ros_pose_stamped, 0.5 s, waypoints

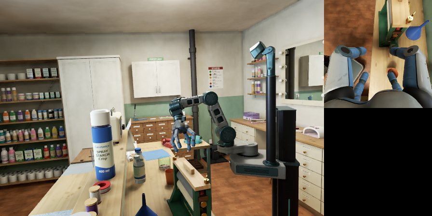R 414 395 229, -28 46 -84, 92 -11 -37, 90, tips 0 -54 157, 54 0 157, 0 54 157, -54 0 158. Base. Camera 151 1403 564, 36 -93 -10, -93 -35 -6
pose: {position: {x: 0.4139, y: 0.3946, z: 0.2289}, orientation: {x: -0.743, y: -0.607, z: -0.037, w: 0.278}}
gripper: {position: 0.0898}
thumb: {thumb_x: 0.0000, thumb_y: -0.0545, thumb_z: 0.1571}
index: {index_x: 0.0543, index_y: 0.0000, index_z: 0.1573}
middle: {middle_x: 0.0000, middle_y: 0.0543, middle_z: 0.1573}
ring: {ring_x: -0.0545, ring_y: 0.0000, ring_z: 0.1576}
base: {forward: 0.0000, left: 0.0000, turn_left: 0.000}

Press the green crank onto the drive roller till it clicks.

pose: {position: {x: 0.4132, y: 0.3929, z: 0.2291}, orientation: {x: -0.743, y: -0.607, z: -0.026, w: 0.282}}
gripper: {position: 0.0906}
thumb: {thumb_x: 0.0000, thumb_y: -0.0547, thumb_z: 0.1569}
index: {index_x: 0.0546, index_y: 0.0000, index_z: 0.1575}
middle: {middle_x: 0.0000, middle_y: 0.0546, middle_z: 0.1573}
ring: {ring_x: -0.0547, ring_y: 0.0000, ring_z: 0.1576}
